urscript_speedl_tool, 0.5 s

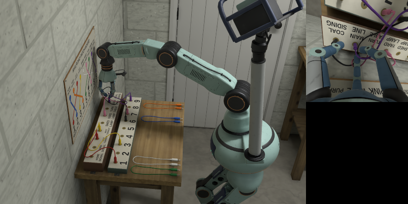R -221 1129 1679, 2 100 -7, -34 -6 -94, 33, tips 0 -44 147, 13 8 147, -12 8 146. Base. Camera 1239, 1 57 82, 100 -2 0

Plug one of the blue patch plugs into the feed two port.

speedl(in_tool([0.029, 0.007, -0.151, 0.01, 0.03, 0.11]), a=5)
rq_move(193)
set_thumb([0.000, 0.000, 0.000])
set_index([0.000, 0.000, 0.000])
set_middle([0.000, 0.000, 0.000])
set_base([0.000, 0.000, 0.000])
